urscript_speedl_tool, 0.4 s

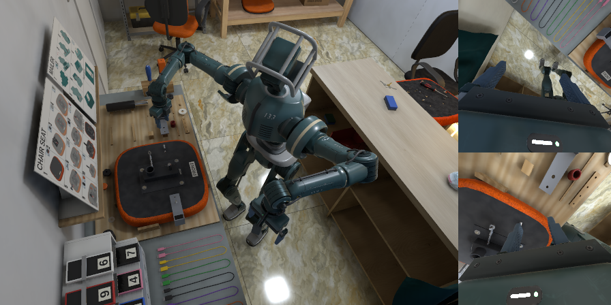R -255 1077 1029, 0 100 0, 50 0 86, 52. L 178 892 405, 0 100 0, -66 0 75, 110. Base. Camera 1277, 6 78 62, 100 -7 0

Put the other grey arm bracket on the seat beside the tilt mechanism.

speedl(in_tool([0.163, 0.154, 0.048, 0.00, 0.01, 1.21]), a=5) # right
rq_move(135) # right
speedl(in_tool([0.000, 0.000, 0.000, 0.00, 0.00, 0.00]), a=5) # left
rq_move(0) # left
set_base([0.000, 0.000, 0.000])
